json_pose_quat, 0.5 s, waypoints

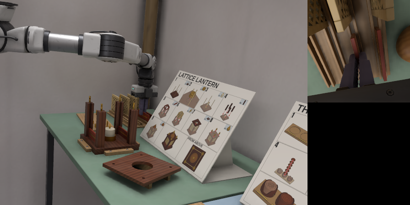R 839 100 48, -1 0 -100, 100 3 -1, 5. Base. Camera 160 -1197 420, 48 85 -22, 88 -47 9
{"arm": {"position": [0.839, 0.100, 0.048], "rotation": [0.004, -0.698, -0.716, 0.001], "gripper": 0.005}, "base": [0.000, 0.000, 0.000]}

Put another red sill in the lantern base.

{"arm": {"position": [0.765, 0.045, 0.129], "rotation": [0.000, -0.855, -0.519, 0.000], "gripper": 0.000}}
